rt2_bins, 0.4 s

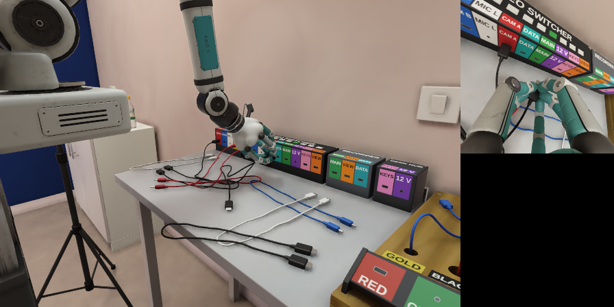R 602 -58 91, 71 -18 -69, -44 -87 -23, 16, tips 0 -14 145, 13 -4 144, 7 10 144, -8 20 146, -19 -11 146. Base. Camera -31 -608 350, 62 72 -29, 75 -66 -3

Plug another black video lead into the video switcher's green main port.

0 154 128 113 128 129 168 255 128 132 126 123 130 125 125 124 125 131 124 126 133 129 125 128 128 128
